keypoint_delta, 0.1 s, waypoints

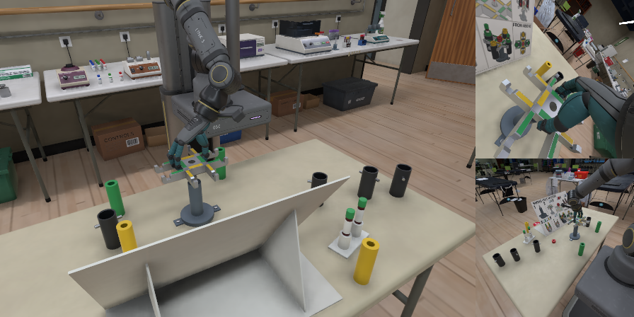R -115 376 642, 0 100 0, -86 0 -51, 54, tips 12 7 105, 17 74 106, 3 74 105. Base. Camera 542, -1 49 87, 100 1 0

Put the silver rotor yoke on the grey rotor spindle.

R501516501488499493512499507t501525496i499484499m501489498 B500500500
